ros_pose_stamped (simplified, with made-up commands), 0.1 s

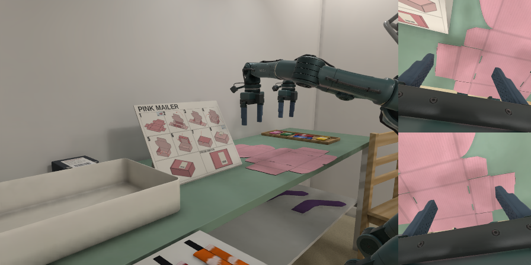R 574 -86 186, 1 4 -100, -7 -100 -4, 100. L 590 218 184, -1 -3 -100, -7 -100 3, 100. Base. Camera 2 1245 331, 64 -75 -17, -76 -65 0
right_pose: {position: {x: 0.5742, y: -0.0858, z: 0.1858}, orientation: {x: -0.999, y: 0.036, z: -0.003, w: 0.022}}
right_gripper: {position: 0.1000}
left_pose: {position: {x: 0.5903, y: 0.2185, z: 0.1842}, orientation: {x: 0.999, y: -0.037, z: -0.003, w: 0.016}}
left_gripper: {position: 0.1000}
base: {forward: 0.0000, left: 0.0000, turn_left: 0.000}

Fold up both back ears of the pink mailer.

right_pose: {position: {x: 0.5739, y: -0.0858, z: 0.1860}, orientation: {x: -0.999, y: 0.036, z: -0.003, w: 0.022}}
left_pose: {position: {x: 0.5900, y: 0.2185, z: 0.1844}, orientation: {x: 0.999, y: -0.037, z: -0.003, w: 0.016}}
base: {forward: 0.0026, left: -0.0169, turn_left: 0.002}
